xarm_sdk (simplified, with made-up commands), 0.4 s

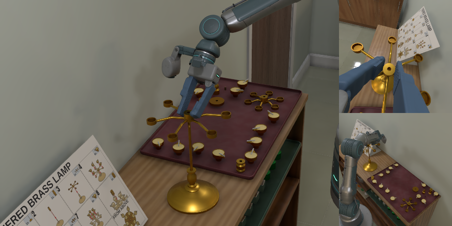R 650 244 1153, 35 61 -71, 87 -49 1, 27. Base. Camera 515 1593 1961, 11 -85 -51, -99 -9 -6
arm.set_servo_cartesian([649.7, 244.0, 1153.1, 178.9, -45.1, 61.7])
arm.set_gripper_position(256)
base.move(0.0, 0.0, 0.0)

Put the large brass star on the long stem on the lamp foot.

arm.set_servo_cartesian([650.1, 243.5, 1143.9, 179.0, -45.2, 61.6])
arm.set_gripper_position(4)
base.move(0.1, 0.2, 0.0)
